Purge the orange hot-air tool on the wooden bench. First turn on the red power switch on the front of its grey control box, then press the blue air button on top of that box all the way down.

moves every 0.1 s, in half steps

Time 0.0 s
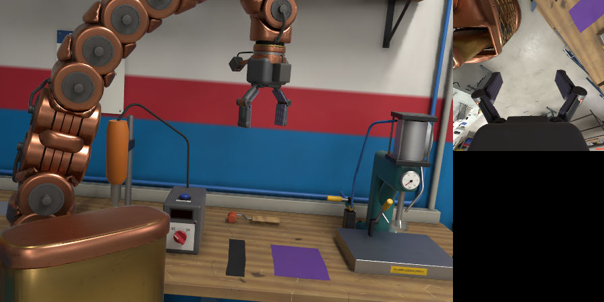C510 R519526479500600500573500568096e464469463

hold
R500502500
R500510500e500512500
R500522500e500524500
R500534500e500536500
R500542500e500542500
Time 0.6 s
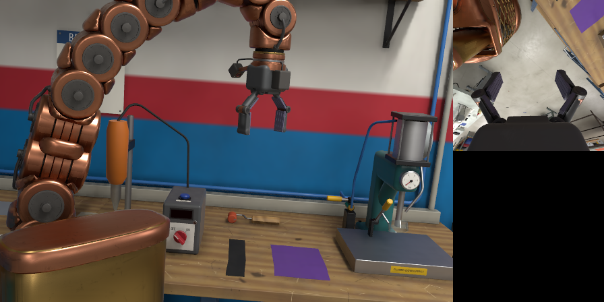C510 R519531479500600500573500568096e464474463

R500552500e499546498
R500552500e499544498
R500546500e499542498
R500542500e500542500
R500542500e500542500
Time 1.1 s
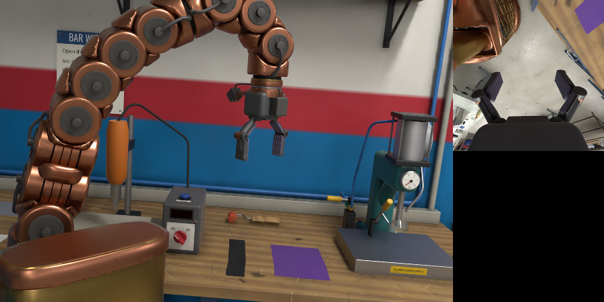C510 R519544479500600500573500568096e464485462

R500540500e500542500
R500542500e500542500
R500544500e500542500
R500542500e500542500
R500540500e500542500
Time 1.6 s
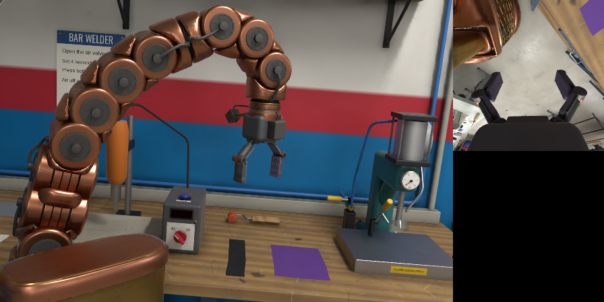C510 R519555479500600500573500568096e464496462

R500542500e500542500
R500542500e500542500
R500540500e500542500
R500540500e500542500
R500540500e500542500
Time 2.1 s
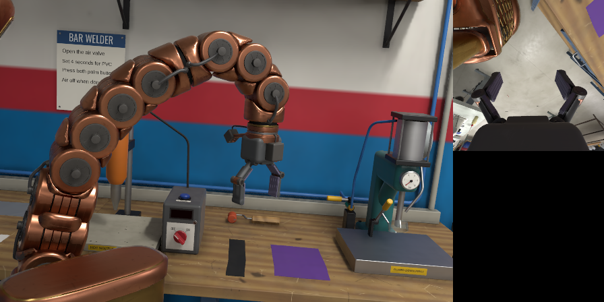C510 R519565479500600500573500568096e464507462

R500540500e500542500
R498542501e500542500
R498538501e501542502
R500528500e502538504
R500516500e501524502
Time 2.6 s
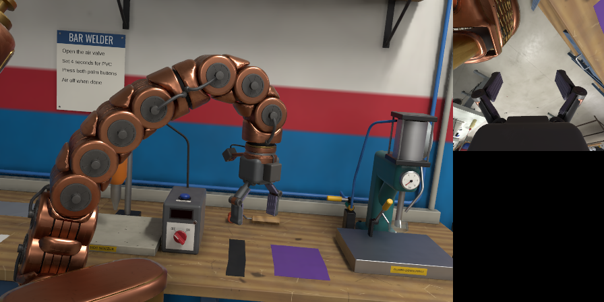C510 R519576479500600500573500568096e464518463

hold
hold
hold
hold
R486508513505504496500
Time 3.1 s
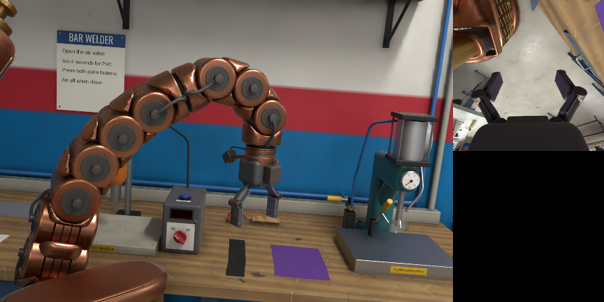C510 R519576479500600500573500568096e464519463

R470518530510508493500
R453526545514510489500
R445532556519514484500
R435536563523516482500
R433538568523516482492e399504493
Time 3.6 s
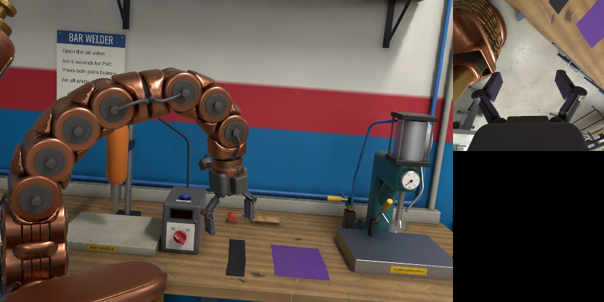C510 R507584491512598513579483559096e447518458

R430538572524516482500e397508503
R432540571524518482480
R432538571524518482500
R434540574524518482478
R435540572524516482500
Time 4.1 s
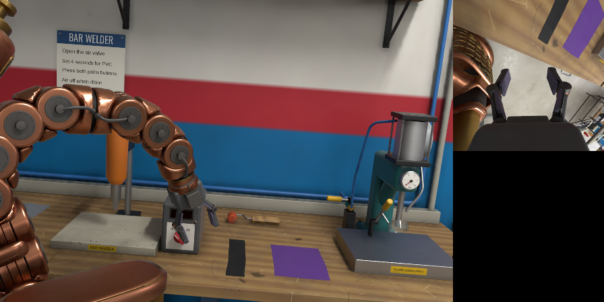C510 R488596512533590530582457538066e421522461

R438540570524516482500e412536520
R446536564522514485485e417540531
R459528553518512487500e432540529
R465524548516510488500
R466526545514510489489
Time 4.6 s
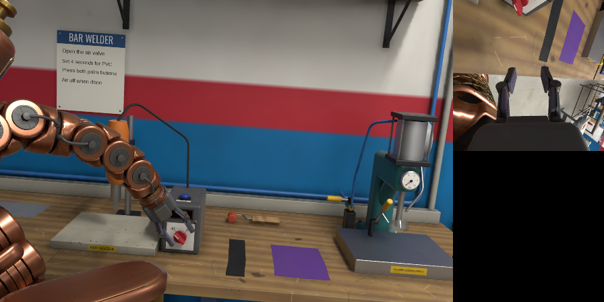C510 R476604526548578540579441520046e402532468

R470526548514510489500
R471528550514510489500
R471530550513510489500
R476528552514510489500
R483528557516510488500
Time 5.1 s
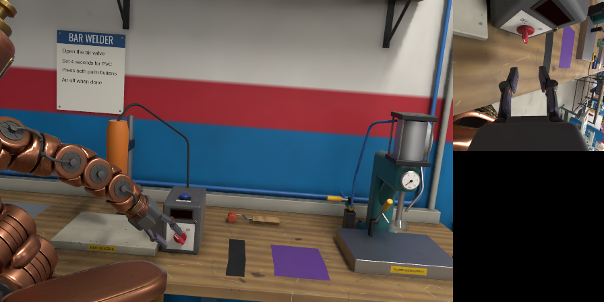C510 R469611540560567544573432504040e390544475

R493526546514508491500
R501518530508506494500
R504508513
R501504506
hold
hold
